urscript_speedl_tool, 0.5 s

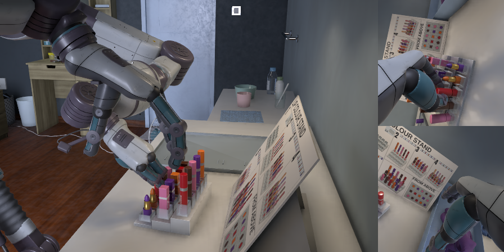R -88 209 550, 0 100 0, 97 0 -23, 119, tips 21 -14 152, 30 130 154, 6 130 155. L -77 394 816, 46 81 36, -67 6 74, 4, tips 22 -40 153, 24 -73 155, 9 -55 79. Base. Camera 462, 0 30 96, 100 0 0

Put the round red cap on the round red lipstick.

speedl(in_tool([0.000, 0.000, 0.000, 0.00, 0.00, 0.00]), a=5) # right
rq_move(0) # right
set_thumb([0.000, 0.000, 0.000]) # right
set_index([0.000, 0.000, 0.000]) # right
set_middle([0.000, 0.000, 0.000]) # right
speedl(in_tool([0.000, 0.000, 0.000, 0.00, 0.00, 0.00]), a=5) # left
rq_move(242) # left
set_thumb([-0.003, 0.036, 0.008]) # left
set_index([-0.005, -0.035, 0.011]) # left
set_middle([0.000, 0.001, -0.001]) # left
set_base([0.000, 0.000, 0.000])
